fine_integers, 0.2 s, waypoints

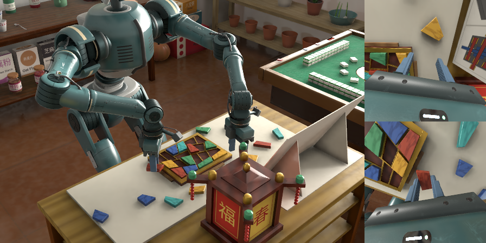R 421 -218 73, -1 0 -100, 58 -82 0, 28. L 580 29 64, 0 -1 -100, 94 -34 0, 58. Base. Camera 1298 -1035 991, -57 62 -53, 74 67 -1
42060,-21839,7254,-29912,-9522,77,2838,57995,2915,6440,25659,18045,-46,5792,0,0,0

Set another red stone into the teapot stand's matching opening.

39437,-17466,7254,-31209,-3309,62,2404,59543,5672,6440,28186,13838,18,5792,-3,17,5
